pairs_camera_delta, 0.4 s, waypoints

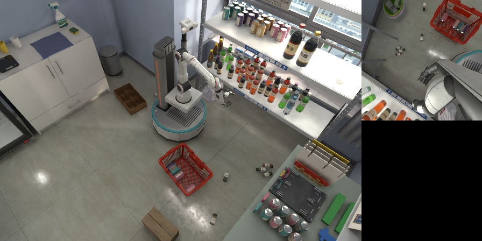R 452 -198 2075, 79 -8 61, -25 86 45, 60, tips 21 26 176, 34 107 178, 9 107 178, -14 57 94, -30 55 85. Base. Camera 2333, 1 -59 -81

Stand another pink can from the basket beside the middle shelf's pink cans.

position x=-1 y=+0 z=-1 rotation rx=+0.1 ry=+0.1 rz=-0.1 grip=+1 thumb thumb_x=+0 thumb_y=+0 thumb_z=+0 ring ring_x=+0 ring_y=+0 ring_z=+0 little little_x=+0 little_y=+0 little_z=+0 | base forward=-40 left=-101 turn_left=-2.9
